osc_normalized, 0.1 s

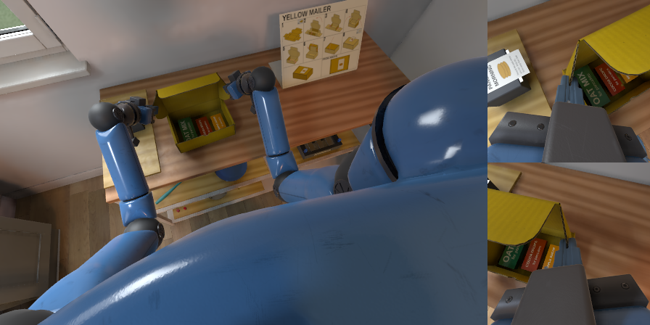R 626 -214 186, 70 23 -68, 36 -93 6, 2. L 646 66 186, 57 -40 -72, -64 -76 -9, 2. Base. Camera 84 -25 767, 37 -18 -91, -43 -90 0

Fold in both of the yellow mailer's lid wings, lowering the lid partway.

[-0.033, 0.045, -0.021, 0.050, -0.062, -0.212, 1.00, -0.042, -0.043, -0.015, -0.047, -0.051, 0.235, 1.00, 0.000, 0.000, 0.000]
